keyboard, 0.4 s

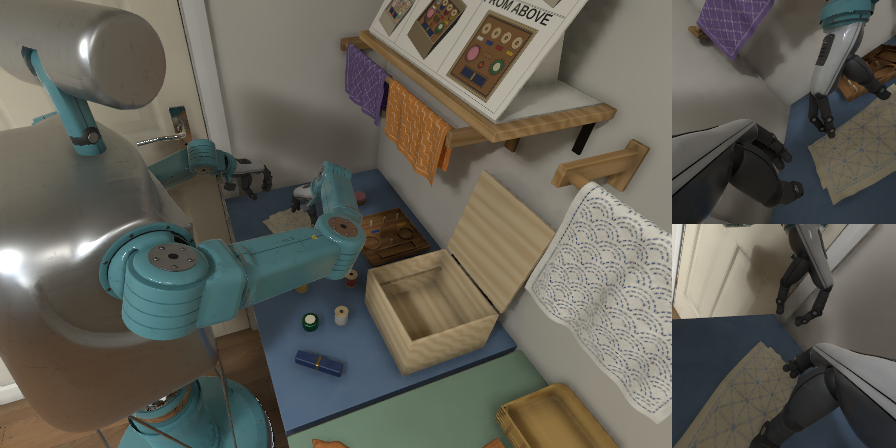R -74 745 859, -1 100 1, -60 -2 80, 96, tips 15 -9 124, 21 102 125, 4 102 125. L -208 698 921, 13 98 14, -67 19 -72, 29, tips 15 -25 125, 21 -70 125, 4 -69 125. Base. Camera 807, 1 67 75, 100 -2 0

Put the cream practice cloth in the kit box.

R> a3 f32 w3 q2 x1 L> a2 q1 x1
